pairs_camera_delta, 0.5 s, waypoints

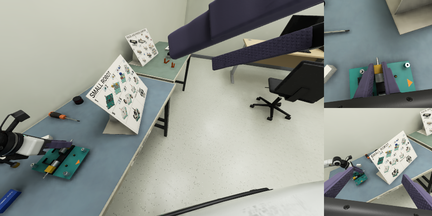R 66 -78 162, -73 1 68, 67 -16 72, 128. L -432 161 482, 9 32 94, 98 15 -14, 21. Base. Camera 1369, 0 -70 -72

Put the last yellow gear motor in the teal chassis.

R: position x=+0 y=+0 z=+0 | L: position x=+0 y=+5 z=+3 rotation rx=+0.0 ry=-0.3 rz=-0.3 grip=-21 | base forward=+0 left=+0 turn_left=+0.0
